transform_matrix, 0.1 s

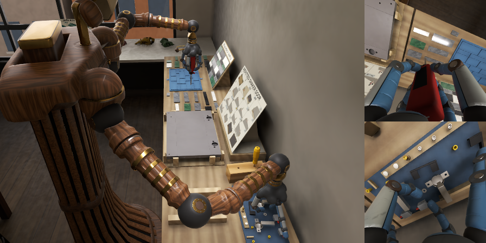R 719 -397 41, 0 0 -100, 100 6 0, 24, tips 0 -22 163, 145 0 159, 0 21 163, -146 0 158. L 619 647 283, -1 0 -100, -83 56 1, 38, tips 0 30 178, 30 0 178, 0 -28 177, -28 0 177. Base. Camera 181 -1121 1097, 17 80 -57, 98 -21 -1
right matrix: -0.060 0.998 0.000 0.719 0.998 0.060 0.000 -0.397 0.000 0.000 -1.000 0.041; gripper: 0.024; thumb: 0.000 -0.022 0.163; index: 0.145 0.000 0.159; middle: 0.000 0.021 0.163; ring: -0.146 0.000 0.158
left matrix: -0.565 -0.825 -0.015 0.619 -0.825 0.565 -0.001 0.647 0.009 0.012 -1.000 0.283; gripper: 0.038; thumb: 0.000 0.030 0.178; index: 0.030 0.000 0.178; middle: 0.000 -0.028 0.177; ring: -0.028 0.000 0.177
base: 0.000 0.000 0.000

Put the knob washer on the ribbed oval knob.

right matrix: -0.060 0.998 0.000 0.719 0.998 0.060 0.000 -0.397 0.000 0.000 -1.000 0.042; thumb: 0.000 -0.023 0.163; index: 0.146 0.000 0.158
left matrix: -0.565 -0.825 -0.015 0.618 -0.825 0.565 -0.001 0.644 0.009 0.012 -1.000 0.284; gripper: 0.024; thumb: -0.001 0.004 0.163; index: -0.009 0.002 0.153; middle: 0.003 0.006 0.155; ring: 0.008 -0.001 0.154
